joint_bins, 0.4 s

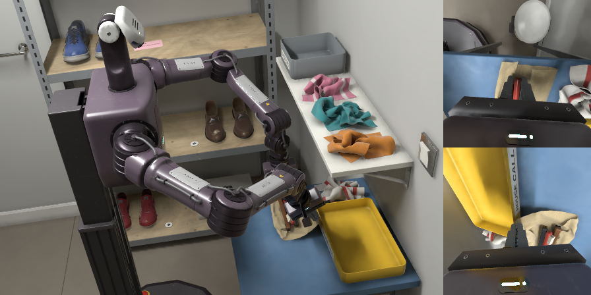R joints 78 46 -101 97 -40 -17 38, 574 -131 73, 42 28 -86, -90 0 -44, 2. L joints 84 19 -110 80 -64 -4 60, 512 67 26, 5 -4 -100, 100 -2 5, 17. Torso joints 761. Base. Camera 240 -1318 1207, 4 82 -57, 99 -12 -9

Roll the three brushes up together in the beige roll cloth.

128 128 128 128 128 128 128 0 133 132 132 136 122 129 131 41 128 128 128 128
